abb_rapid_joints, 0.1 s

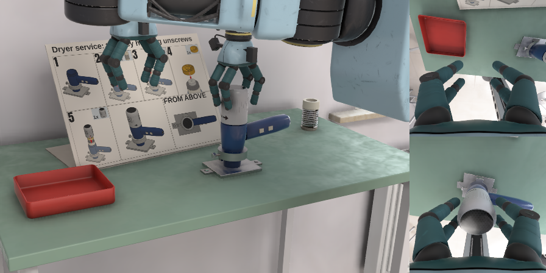R joints 98 5 -105 78 -79 78 -26, 475 39 164, 0 0 -100, 10 -100 0, 59, tips 18 -38 131, 19 38 131, -19 38 131, -19 -38 131. L joints 96 62 -89 103 -86 95 -49, 474 290 236, 0 0 -100, 0 -100 0, 49, tips 19 33 131, 19 -33 131, -19 -33 131, -19 33 131. Torso joints 765. Base. Camera -477 777 477, 78 -54 -32, -56 -83 3
T_ROB_R: MoveAbsJ [98.1,5.1,-105.3,77.5,-79.0,77.6,-25.5], vmax, fine, tool0;
T_ROB_R: g_MoveTo 59.4;
T_ROB_R: Set_thumb [18.3,-37.6,130.9];
T_ROB_R: Set_index [18.6,38.0,130.7];
T_ROB_R: Set_middle [-18.6,38.0,130.9];
T_ROB_R: Set_ring [-18.6,-37.6,130.5];
T_ROB_L: MoveAbsJ [95.7,62.0,-89.2,102.5,-86.1,95.1,-49.3], vmax, fine, tool0;
T_ROB_L: g_MoveTo 49.1;
T_ROB_L: Set_thumb [18.6,32.7,131.1];
T_ROB_L: Set_index [18.6,-32.7,131.3];
T_ROB_L: Set_middle [-18.6,-32.7,131.3];
T_ROB_L: Set_ring [-18.6,33.0,131.1];
Set_torso [765.3];
Set_base [0.0,0.0,0.0];

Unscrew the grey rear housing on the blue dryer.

T_ROB_R: MoveAbsJ [100.5,4.4,-108.0,77.3,-75.8,75.9,8.9], vmax, fine, tool0;
T_ROB_R: g_MoveTo 59.0;
T_ROB_R: Set_index [18.6,38.4,130.7];
T_ROB_R: Set_middle [-18.6,38.6,130.9];
T_ROB_R: Set_ring [-18.6,-37.8,130.6];
T_ROB_L: MoveAbsJ [95.8,62.0,-89.1,102.5,-86.0,95.3,-49.3], vmax, fine, tool0;
T_ROB_L: g_MoveTo 49.6;
T_ROB_L: Set_thumb [18.6,32.9,131.1];
T_ROB_L: Set_index [18.6,-33.2,131.8];
T_ROB_L: Set_middle [-18.6,-33.2,131.8];
T_ROB_L: Set_ring [-18.6,32.4,131.3];
Set_torso [764.0];
Set_base [-0.1,0.1,0.0];
